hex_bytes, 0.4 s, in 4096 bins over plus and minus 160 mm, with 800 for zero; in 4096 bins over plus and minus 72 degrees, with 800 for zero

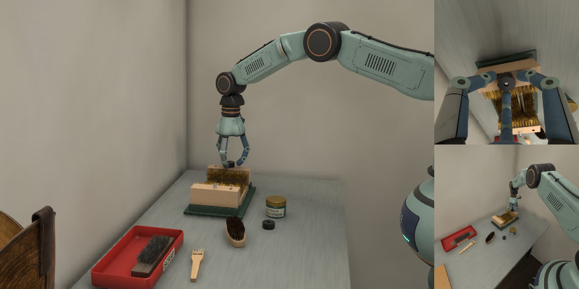R 46 430 1530, 0 100 0, 58 0 -81, 41, tips 0 -29 146, 25 14 147, -25 14 146. Base. Camera 529, 0 24 97, 100 -1 0

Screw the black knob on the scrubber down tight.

800800800800800832CB58008668007C27D580184D7DE800800800800
